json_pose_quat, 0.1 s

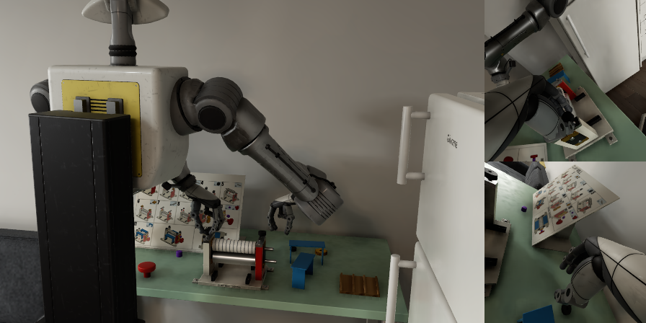R 630 -231 104, 0 5 -100, 35 93 4, 40, tips 14 23 134, 26 79 136, 6 79 136, -11 44 72. L 370 -70 165, 1 -3 -100, -20 98 -3, 17, tips 16 -34 134, 25 -66 135, 7 -68 135, -11 -46 60. Base. Camera -945 -721 707, 91 37 -21, 38 -93 1
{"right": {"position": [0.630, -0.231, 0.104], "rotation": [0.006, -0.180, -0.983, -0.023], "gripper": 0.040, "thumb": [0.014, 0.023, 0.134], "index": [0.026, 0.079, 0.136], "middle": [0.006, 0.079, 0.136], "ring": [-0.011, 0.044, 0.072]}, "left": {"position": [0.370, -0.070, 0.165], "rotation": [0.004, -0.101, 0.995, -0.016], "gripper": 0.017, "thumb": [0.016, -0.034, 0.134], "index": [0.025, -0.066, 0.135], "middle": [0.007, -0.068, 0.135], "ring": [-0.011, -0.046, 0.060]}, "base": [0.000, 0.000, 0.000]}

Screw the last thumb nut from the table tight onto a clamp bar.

{"right": {"position": [0.665, -0.250, 0.076], "rotation": [-0.003, -0.240, -0.970, -0.020], "index": [0.026, 0.078, 0.136]}, "left": {"gripper": 0.002, "thumb": [0.015, -0.052, 0.128], "index": [0.025, -0.059, 0.133], "middle": [0.007, -0.058, 0.131], "ring": [-0.011, -0.045, 0.061]}}
